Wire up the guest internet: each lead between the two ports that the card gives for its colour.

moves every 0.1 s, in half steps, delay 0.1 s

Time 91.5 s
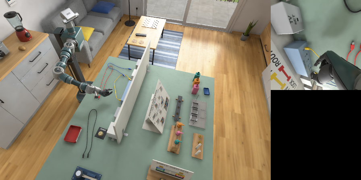C553 R438819491588508547497599490012t515528624i515566626m506543574r490540566l479539560e323767506

B521563466
B519558468
B516551472
B514542477
B510532483
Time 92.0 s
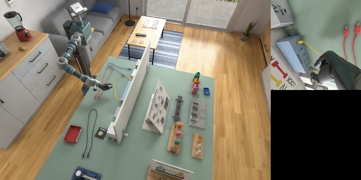C553 R436819508593508536495599490012t515528624i515566626m506543574r490540566l479539560e324767535

B507520489
B502508495
hold
hold
hold
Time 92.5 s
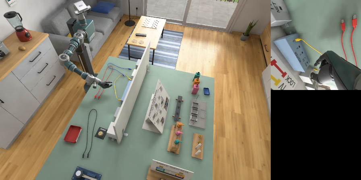C553 R436820512594508533495599491012t515528624i515566626m506543574r490540566l479539560e324767544

hold
hold
hold
hold
hold
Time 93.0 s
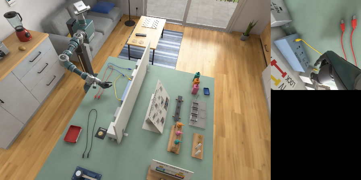C553 R436819512594508533495599491012t515528624i515566626m506543574r490540566l479539560e324767544

R505500512496500504500
R513502523491502508500
R525506539482502513500
R534510548475504520500
R540512558468504527500
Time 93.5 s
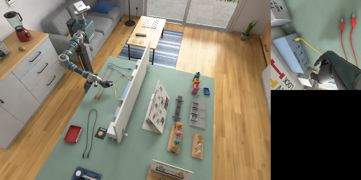C553 R438821516594515531490598485012t515528624i515566626m506543574r490540566l479539560e325767544

R541514562464504528500
R540514561462506530500
R539516560461506531500
R540516561461506531500
R540516561461506531500
